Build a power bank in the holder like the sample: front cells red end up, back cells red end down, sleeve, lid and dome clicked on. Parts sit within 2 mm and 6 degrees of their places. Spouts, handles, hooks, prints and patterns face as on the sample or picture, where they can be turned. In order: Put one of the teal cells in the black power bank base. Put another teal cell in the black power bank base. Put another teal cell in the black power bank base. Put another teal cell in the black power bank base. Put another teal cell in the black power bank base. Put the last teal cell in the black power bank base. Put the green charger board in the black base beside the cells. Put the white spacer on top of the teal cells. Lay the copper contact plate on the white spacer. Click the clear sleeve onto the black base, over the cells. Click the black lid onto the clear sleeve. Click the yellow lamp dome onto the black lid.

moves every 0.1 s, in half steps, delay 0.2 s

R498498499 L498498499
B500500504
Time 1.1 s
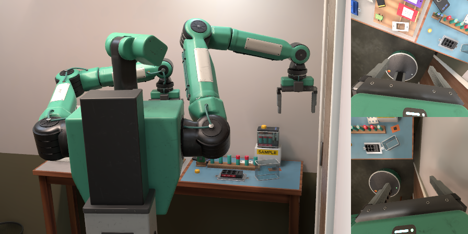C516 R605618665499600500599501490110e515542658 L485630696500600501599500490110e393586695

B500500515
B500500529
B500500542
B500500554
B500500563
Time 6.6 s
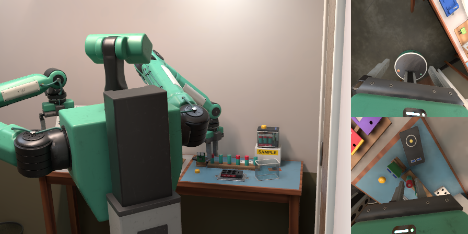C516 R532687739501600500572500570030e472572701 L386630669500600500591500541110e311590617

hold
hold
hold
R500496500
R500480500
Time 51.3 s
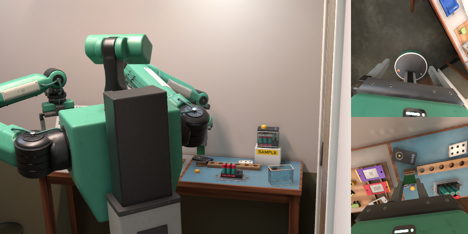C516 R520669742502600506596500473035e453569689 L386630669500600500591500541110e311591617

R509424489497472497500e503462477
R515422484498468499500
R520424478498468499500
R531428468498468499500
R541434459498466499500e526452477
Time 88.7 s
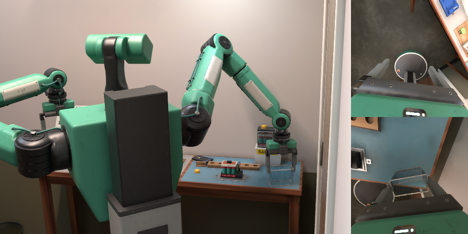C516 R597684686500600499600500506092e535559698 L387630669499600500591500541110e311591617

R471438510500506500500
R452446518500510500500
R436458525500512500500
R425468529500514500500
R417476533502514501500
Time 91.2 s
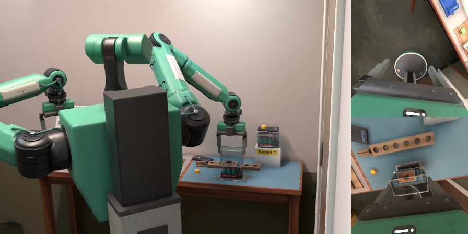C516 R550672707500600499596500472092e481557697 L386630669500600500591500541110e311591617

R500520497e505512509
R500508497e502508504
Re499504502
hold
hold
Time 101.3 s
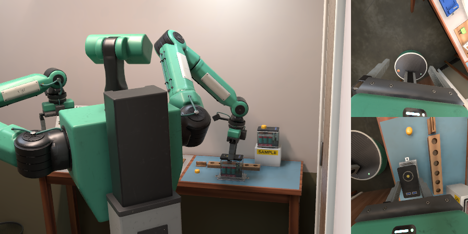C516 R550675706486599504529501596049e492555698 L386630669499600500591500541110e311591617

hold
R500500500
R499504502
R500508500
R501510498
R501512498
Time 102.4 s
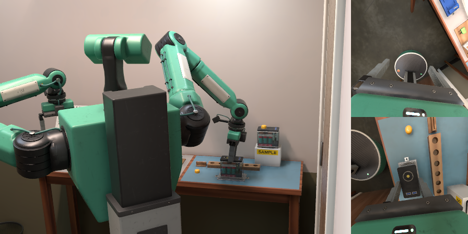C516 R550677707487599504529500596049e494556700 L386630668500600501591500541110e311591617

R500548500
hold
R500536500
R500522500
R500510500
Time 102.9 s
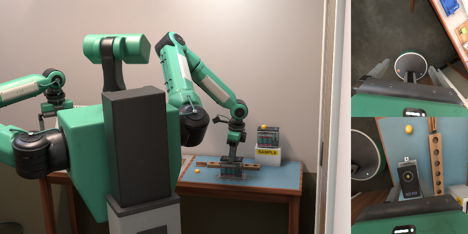C516 R550678707487599504529500596049e494557700 L386630668500600501591500541110e311591618

R498498499
R500496497502500501500
R500496497
hold
hold
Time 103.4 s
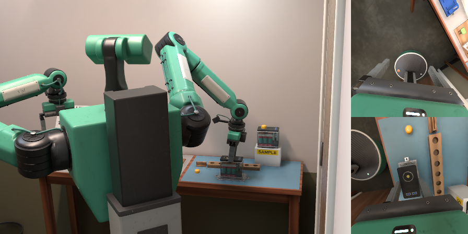C516 R550677707486599504529500596049e493556699 L386630669499600500591500541110e311591617

R500496500500500500510
R500496500500500500507
hold
R500498497
R500496497
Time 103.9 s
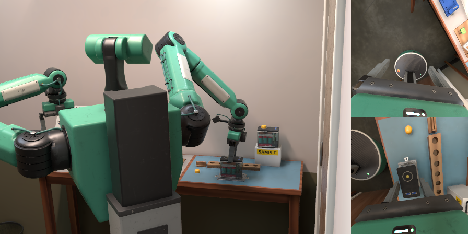C516 R550677707486599504529500596056e493556699 L386630669500600500591500541110e311591617

R500480497
R497466497
R483468505e474484484
R466480513500500497479e459492484
R443502523498500496500
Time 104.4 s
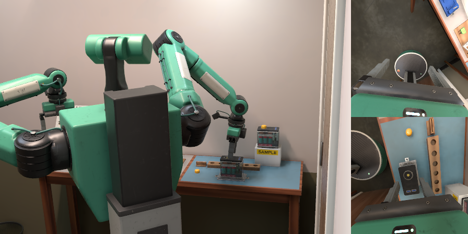C516 R549672708486599504529500596056e489553696 L386630669499600500591500541110e311591617

R426522530498500493500
R420534535498500493500
R420540535499500494500
R425544532499498494500
R433546528499498494500
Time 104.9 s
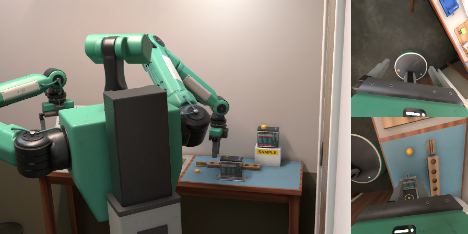C516 R529678716492600502529500596035e469559693 L386630669500600500591500541110e311591617

R441548525499500494500e454540496
R454546519499500494500
R474536510498500493500
R489524504
R497512500500500497500
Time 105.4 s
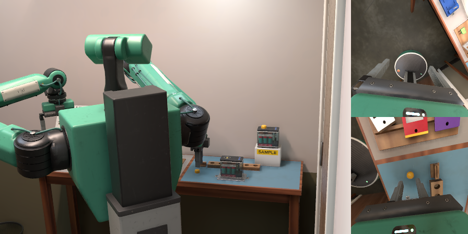C516 R516690722498600501528500596035e459568692 L386630669500600500591500541110e311591617

hold
hold
hold
hold
R500508503
R501520506
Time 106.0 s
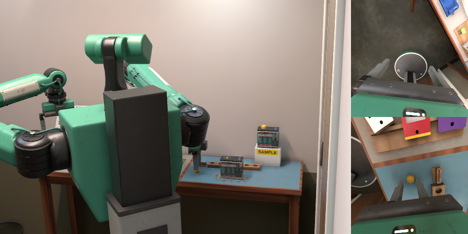C516 R515692723500600500528500596035e456571692 L386630669500600500591500541110e311591617

R500522503
R500516500
R501508498
hold
hold
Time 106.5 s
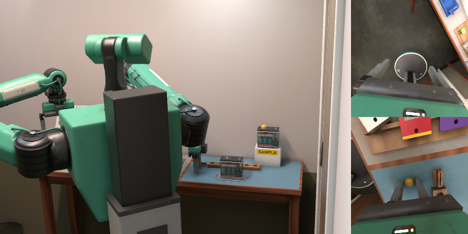C516 R515697724500600500528500596035e457575694 L386630669500600500591500541110e311591617

R500498500500500500465
hold
hold
hold
R501496498
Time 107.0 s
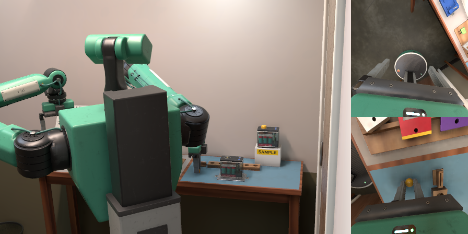C516 R515697724500600500528500596021e457575695 L386630669500600500591500541110e311591617

R503480497
R508460494
R525444485
R546436475e522456492
R562436468
R572442463
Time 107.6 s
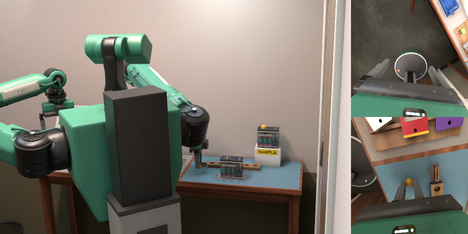C516 R518687722500600500528500596021e459567692 L386630669500600500591500541110e311591617

R577446459
R578452461
R572466463
R561480467
R539498480
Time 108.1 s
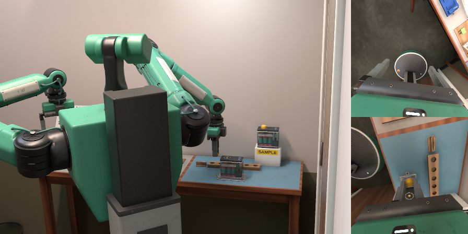C516 R538673712500600500528500596021e472557693 L386630669500600500591500541110e311591617

R520510491e524502512
R507510495e511502506
R501502496
R500498497
hold
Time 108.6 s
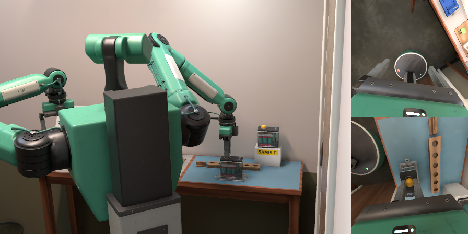C516 R546673708500600500528500596021e477556695 L386630669500600500591500541110e311591617

hold
R500502500
R498504499
R498504499
R498504499
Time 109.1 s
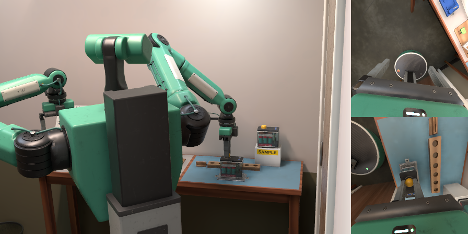C516 R546674708500600500528500596021e478557695 L386630669500600500591500541110e311591617

R501506498
R501506498
R501508498
R501514498
R501520498
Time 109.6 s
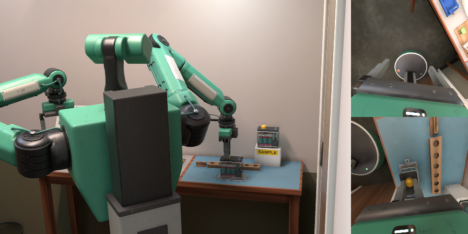C516 R546675708500600500528500596021e478557696 L386630669500600500591500541110e311590617

R501526498
R501530498
R501534498
R501536498
hold
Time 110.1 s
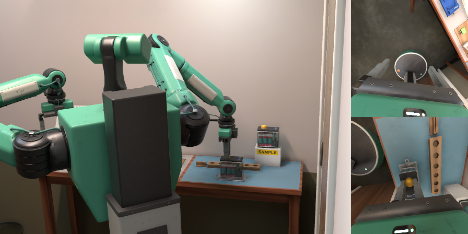C516 R546675708501600501528499596021e478558696 L386630668500600501591500541110e311591617

R501524498
R501514498
R501504498
R501498498
R500496497
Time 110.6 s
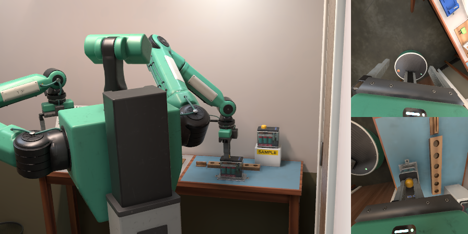C516 R546676708500600500528500596021e478558696 L386630669500600500591500541110e311591617

hold
hold
R501498498
R501498498500500500510
R501498498500500500508
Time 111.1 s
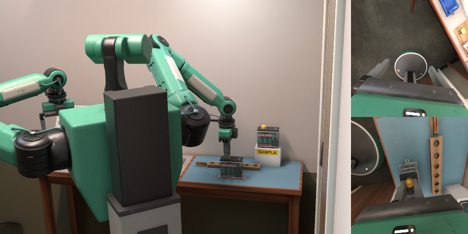C516 R546675708500600500528500596021e478558696 L386630669500600500591500541110e311591617

hold
hold
R500498497
R500490497
R501482498
R501480498
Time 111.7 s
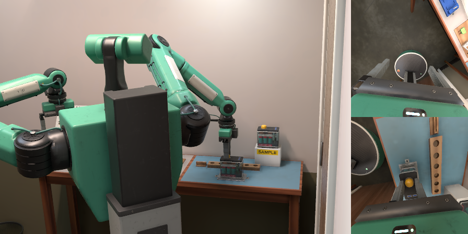C516 R546675708500600500528500596029e477557696 L386630669499600500591500541110e311591617

R500484497
hold
hold
R500498500500500500471
hold
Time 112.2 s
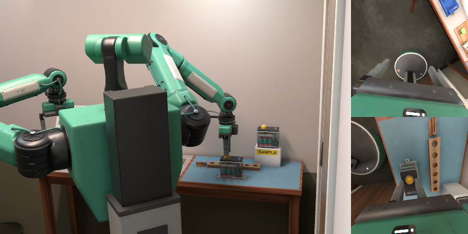C516 R546671708500600500528500596029e476556694 L386630669500600500591500541110e311591617

hold
hold
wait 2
R500504497
R500508497
R501512498
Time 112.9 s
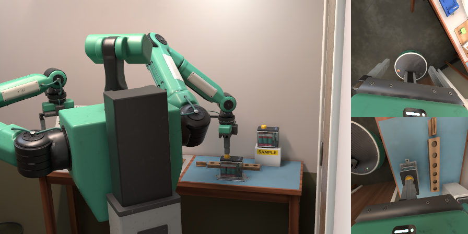C516 R546671708500600500528500596000e476556694 L386630669500600500591500541110e311591617

R501516498
R501526498
R501536498
R501544498
R501550498e518522520
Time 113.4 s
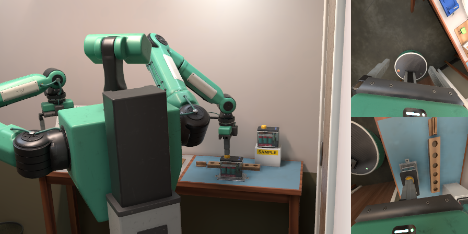C516 R546672708501600501528499596000e477557695 L386630668500600501591500541110e311591617

R501552498
hold
R501540498
R501526498
R501512498
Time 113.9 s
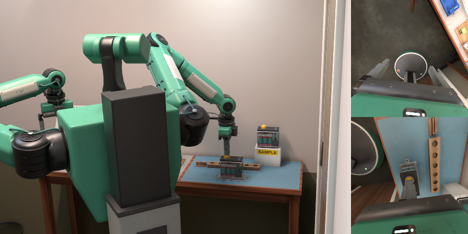C516 R546673708501600501528499596000e478557695 L386630668500600501591500541110e311591618

R501500498
R501498498
hold
hold
R500498497
